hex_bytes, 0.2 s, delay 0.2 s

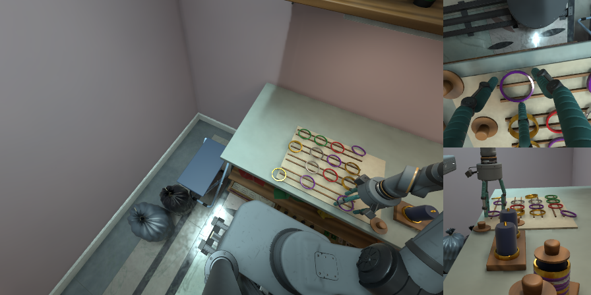R 549 759 147, 0 100 -1, -100 -1 -7, 76. Base. Camera 789, 0 87 49, 100 0 0

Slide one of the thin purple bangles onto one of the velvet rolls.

8007FE802800800800811800800800
